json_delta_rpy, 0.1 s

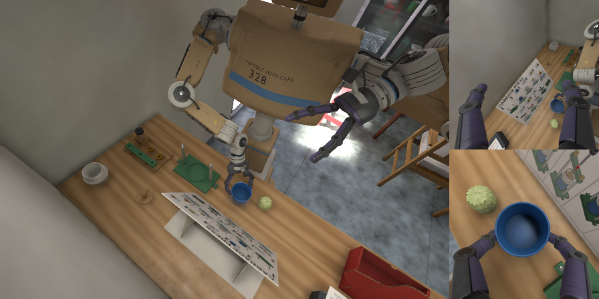R 339 30 56, 36 34 -87, 69 -72 0, 80, tips 0 -52 146, 0 45 147. L 406 130 559, 54 -61 -58, -83 -49 -26, 126, tips 0 75 146, 0 -74 147. Base. Camera 766 76 902, -56 -19 -81, -43 90 9

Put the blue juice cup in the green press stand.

{"right": {"position": {"x": 0.5, "y": -0.4, "z": 8.4}, "rotation": {"roll": 0.0, "pitch": 0.1, "yaw": -0.5}, "grip": 0.52, "thumb": {"thumb_x": 0.0, "thumb_y": -2.0, "thumb_z": -0.1}, "index": {"index_x": 0.0, "index_y": 2.0, "index_z": 0.0}}}
